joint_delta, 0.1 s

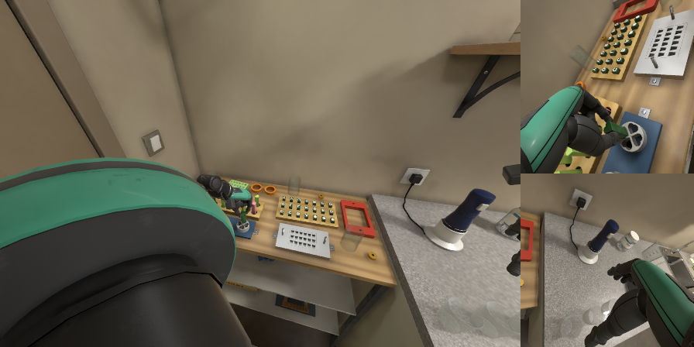R joints 83 36 -75 96 -126 81 -122, 562 -92 300, 0 0 -100, 100 0 0, 96, tips 15 -12 123, 21 106 124, 4 106 125, -13 107 122, -28 104 102. L joints -27 26 42 113 54 -70 -27, 312 489 85, 1 1 -100, -100 6 -1, 6, tips 15 -31 124, 16 -59 125, 6 -44 67, -10 -41 59, -21 -41 54. Torso joints 415. Base. Head 51 34. Camera 59 69 612, 52 64 -57, 78 -63 -1

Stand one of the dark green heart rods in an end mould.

L500499498497499503497494t502494499i500506498m500500500r499499499l500500500 B500500500 E500500
